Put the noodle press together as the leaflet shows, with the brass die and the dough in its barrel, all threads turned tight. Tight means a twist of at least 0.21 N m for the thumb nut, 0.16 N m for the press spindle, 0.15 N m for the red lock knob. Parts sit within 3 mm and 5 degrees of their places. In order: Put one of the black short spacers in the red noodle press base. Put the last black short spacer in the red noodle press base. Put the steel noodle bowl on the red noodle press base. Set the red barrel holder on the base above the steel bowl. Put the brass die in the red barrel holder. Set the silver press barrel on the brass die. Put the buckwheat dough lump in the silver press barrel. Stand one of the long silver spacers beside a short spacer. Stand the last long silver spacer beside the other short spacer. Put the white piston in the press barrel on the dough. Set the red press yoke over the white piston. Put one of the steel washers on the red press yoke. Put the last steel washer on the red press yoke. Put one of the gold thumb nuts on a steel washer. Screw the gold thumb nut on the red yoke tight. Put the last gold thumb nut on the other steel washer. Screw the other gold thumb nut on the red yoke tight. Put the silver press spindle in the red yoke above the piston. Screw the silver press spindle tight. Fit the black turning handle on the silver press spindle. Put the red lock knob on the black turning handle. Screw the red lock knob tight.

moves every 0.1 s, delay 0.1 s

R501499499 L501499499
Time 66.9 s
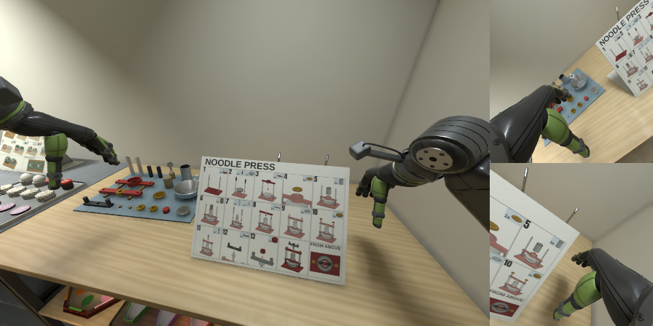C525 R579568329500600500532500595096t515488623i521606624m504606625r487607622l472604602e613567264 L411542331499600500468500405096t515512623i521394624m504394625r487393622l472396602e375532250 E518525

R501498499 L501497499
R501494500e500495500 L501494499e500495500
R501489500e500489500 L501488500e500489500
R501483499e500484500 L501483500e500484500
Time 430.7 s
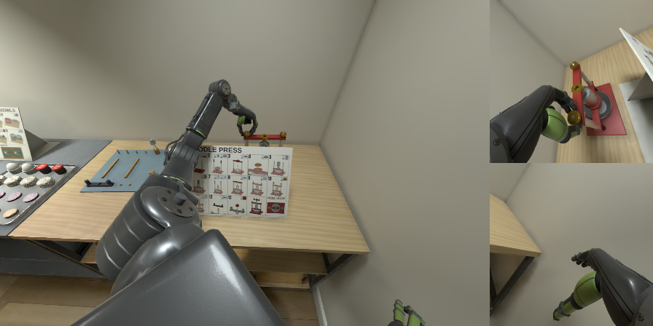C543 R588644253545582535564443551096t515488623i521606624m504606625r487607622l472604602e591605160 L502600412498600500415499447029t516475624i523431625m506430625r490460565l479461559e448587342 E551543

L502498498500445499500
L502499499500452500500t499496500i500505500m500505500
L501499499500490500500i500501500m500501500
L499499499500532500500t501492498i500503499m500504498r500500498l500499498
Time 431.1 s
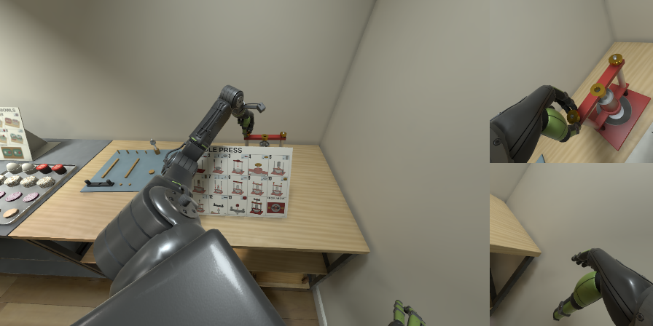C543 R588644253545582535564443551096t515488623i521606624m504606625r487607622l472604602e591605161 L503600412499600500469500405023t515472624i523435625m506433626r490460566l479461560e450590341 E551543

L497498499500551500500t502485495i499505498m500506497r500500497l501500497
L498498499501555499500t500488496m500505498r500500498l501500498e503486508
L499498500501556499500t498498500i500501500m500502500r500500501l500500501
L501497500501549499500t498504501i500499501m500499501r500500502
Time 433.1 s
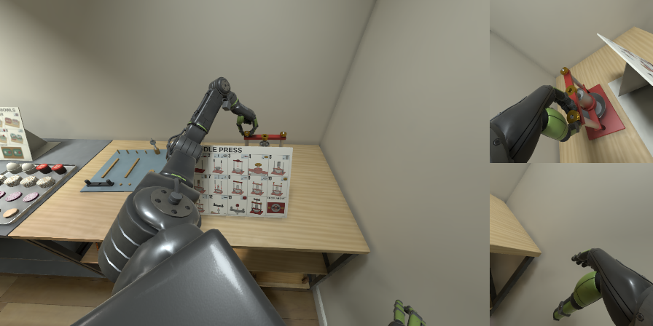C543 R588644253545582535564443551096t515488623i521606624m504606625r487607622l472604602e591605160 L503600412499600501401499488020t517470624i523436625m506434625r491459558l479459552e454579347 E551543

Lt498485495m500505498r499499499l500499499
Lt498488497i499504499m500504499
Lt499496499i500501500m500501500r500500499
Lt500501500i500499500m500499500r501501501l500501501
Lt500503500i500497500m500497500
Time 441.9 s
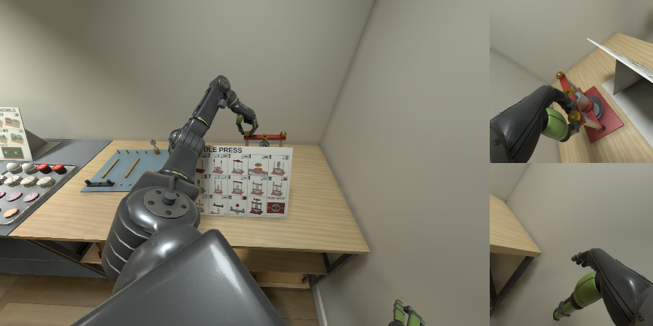C543 R588644253546582535564443551096t515488623i521606624m504606625r487607622l472604602e591605161 L502600412500600501400500503020t517469624i523434625m506434625r490459557l478459552e456574349 E551543

hold
Lr499499499l500499500
L501498499500493500500t499491498i500503499m500504499r500499499
L501499499500474500500t500498500i500501500m500501500r500501500l500501500
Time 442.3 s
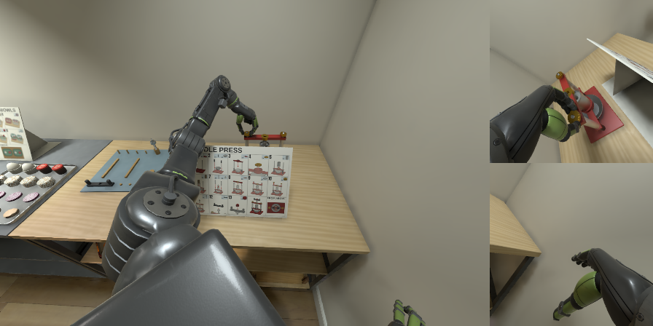C543 R588644253545582535564443551096t515488623i521606624m504606625r487607622l472604602e591605161 L502600412500600501400500502020t516470624i523435625m506434625r490458556l478458551e456575349 E551543

L500499499500458500500t500501500i500498500m500498500r500501501l500501500
L500498499500451499500t500503500i500496500m500496500e469517484
L501498498500449499500
L501498498500448500500m500499500
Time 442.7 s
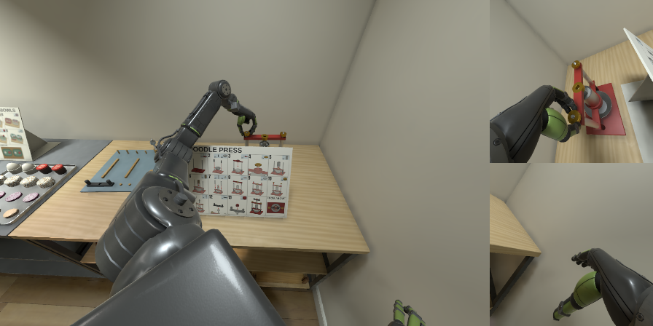C543 R588644253546582535564443551096t515488623i521606624m504606625r487607622l472604602e591605161 L503600412499600500424499436027t515473624i524431625m506430625r490459557l478459551e443582343 E551543

L502498498500447500500t500497500i500502500m500503500r500501508l501502507
L502499498500446500500i500504500m500505500r500501509l501502508
L502499498500449500500
L501498499500482500500i500499500m500501500
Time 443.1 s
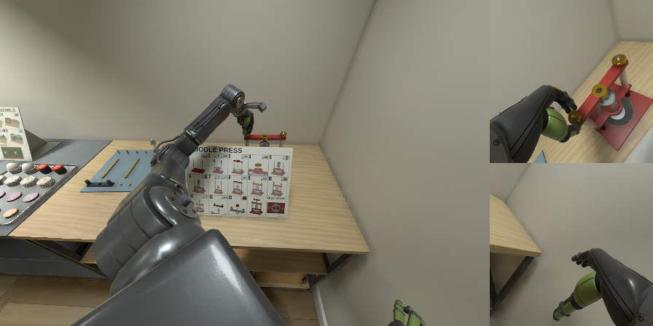C543 R588644253545582535564443551096t515488623i521606624m504606625r487607622l472604602e591605161 L503600412499600500483500401024t515472624i524433625m506432625r490460565l479461558e448585343 E551543

L499499499500525500500t501491498i499502500m500503499r500500499l500499500
L497499498500548500500t502485496i499505499m500506498r500500497l501500497e478494495
L498498498500553500500t501483495i499507498m500507497l501499497
L500498499500553500500r500500497
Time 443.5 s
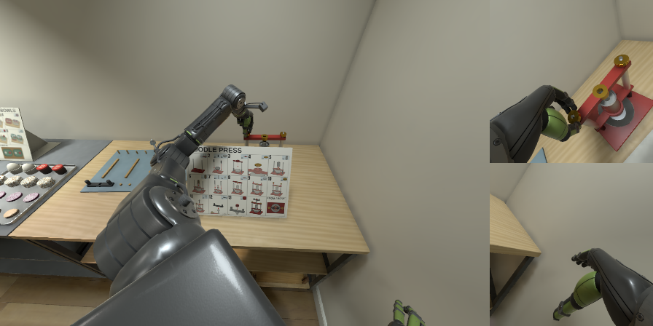C543 R588644253545582535564443551096t515488623i521606624m504606625r487607622l472604602e591606161 L503600412499600500449499414021t517469624i524433625m506433625r490460564l479461557e442582342 E551543

L501498500500553499500t499487496l500500498
L501498500500552499500t499493498i500503499m500503499r500500499l500500499
L501498500500550499500t500499500i500499501m500499501r500500501l500500501
L501498499500534499500t500502500i500497501m500497501
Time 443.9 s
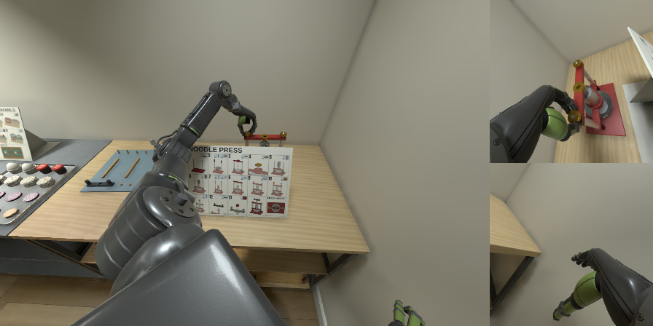C543 R588644253546582535564443551096t515488623i521606624m504606625r487607622l472604602e591605161 L503600412499600500403499475022t517470624i524434625m506433625r490460562l479460555e451577347 E551543

L501498498500497499500t499503500i500496500m500496500
L500498498500465500500i500498500m500498500
L499498497500452500500e473521484
L500498497500448500500e485521486
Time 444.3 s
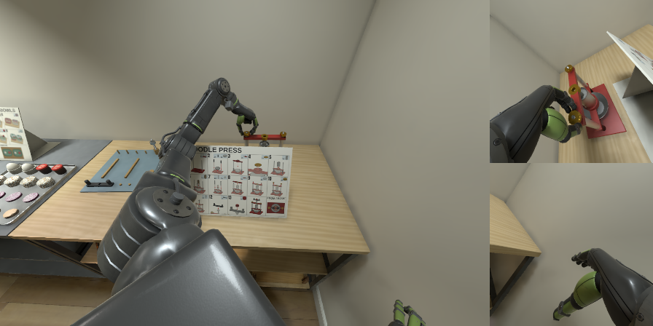C543 R588644253545582535564443551096t515488623i521606624m504606625r487607622l472604602e591605160 L503599412499600501412499452028t517474624i524430626m506430625r490460563l479460557e445581344 E551543

L501499498500446500500t500501500r500500501l500501501
L502498498500445500500t498497500i500506500m500505500r500500503l500501503
L502499498500445500500
L501499499500450500500t499499500i500501500m500501500
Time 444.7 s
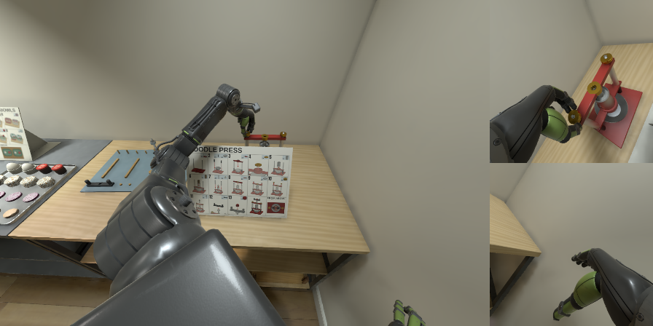C543 R588644253545582535564443551096t515488623i521606624m504606625r487607622l472604602e591605161 L503600412499600500465500406025t516472625i524433626m506432626r490460565l479461559e446585342 E551543

L500498499500486500500t501494498i499502498m500502498
L499498498500529501500t502487496i499505498m500505497r500500497l501499498
L497499498500551500500t501484495i499507498m500507497e479495495
L497498499500555499500t499486496r500500497l501500497
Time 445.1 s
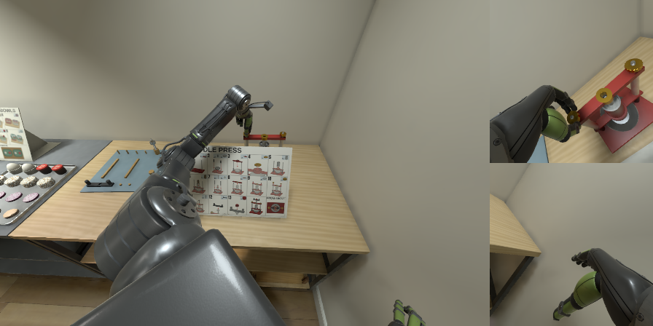C543 R588644253545582535564443551096t515488623i521606624m504606625r487607622l472604602e590605160 L503600411499600500465500406020t517469624i523435625m506433625r490460564l479461558e443585342 E551543

L499498500500554499500i499508498m499508498r500500497l500500498
L500498500500553500500t498489497i499507498m499507498l500500498
L500497500501552500500t499495498i500502499m500502499r500499500l500499500
L500498501501550499500t500500499i500499500m501498500r500500502l500500502
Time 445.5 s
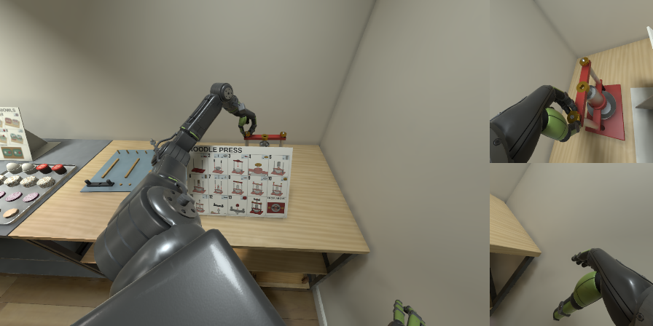C543 R588644253545582535564443551096t515488623i521606624m504606625r487607622l472604602e591605161 L503600412498600500408499460020t517470624i523436625m506434625r490460561l479460555e448580346 E551543

Lt500502500i500496500m501496500
L501497499500490499500
L500498498500462500500m500499500
L499498497500451500500e469515484
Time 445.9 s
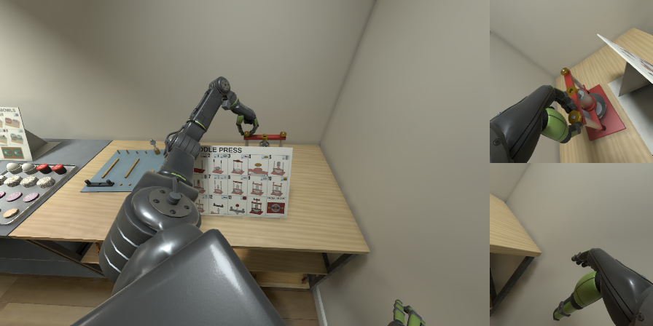C543 R588644253545582535564443551096t515488623i521606624m504606625r487607622l472604602e590605160 L503600412499600501403499474027t518473624i524432625m507430625r490460563l479460557e447579345 E551543

L500498496500448499500
L502498497500447499500
L502498498499447500500t497498501i500503501m500504501r500500503l500500502
L502499499499447500500
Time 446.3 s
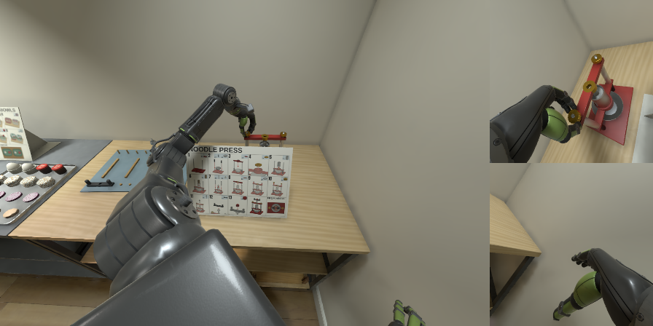C543 R588644253545582535564443551096t515488623i521606624m504606625r487607622l472604602e591605161 L503600412499600500449500414026t517472624i524432625m507431625r490460563l479461558e443583342 E551543

L502498499500453500500t498498500i500504500m500499500
L500498499500491500500t500496499i500501500m499502499
L499499498500532500500t503489497i499503499m499505498r500500498l500500498
L497499498500550500500t503483495i499505498m500509497r500500497e479494495
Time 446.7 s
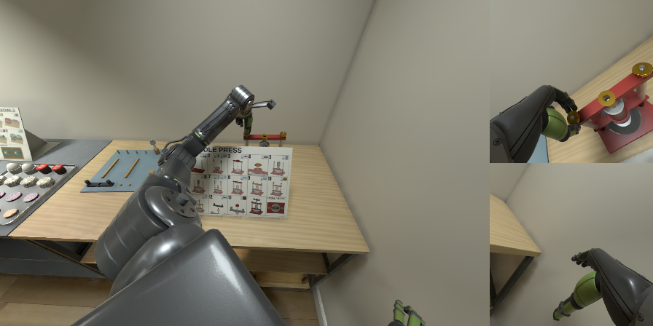C543 R588644253545582535564443551096t515488623i521606624m504606625r487607622l472604602e590605160 L503600412499600500482500402023t515472625i524434626m506432625r490460566l479461559e443583343 E551543

L498498499500553500500t501483495i499506498l501500497
L500498500500552499500t499485495i499508498m500510497r500500497
L500498500500551499500t498486496m500509497
L500498500500550499500t499494498i500503499m500504499r500500499
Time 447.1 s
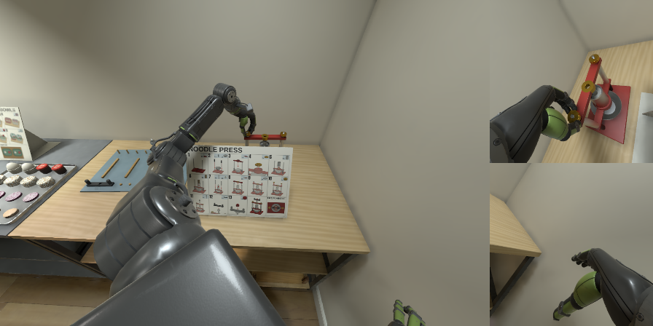C543 R588644253545582535564443551096t515488623i521606624m504606625r487607622l472604602e591605161 L503600412499600500418499442020t518469624i524435625m506433625r491460562l479460556e444580344 E551543

L501498500500549499500t500500499i500499500m500499500r500500502l499500501
L501498499501531499500t500502500i500497500m500496500
L501498498501493499500t499502500i500496500m500495500r500500501
L500498498500464500500i500498500m500498500
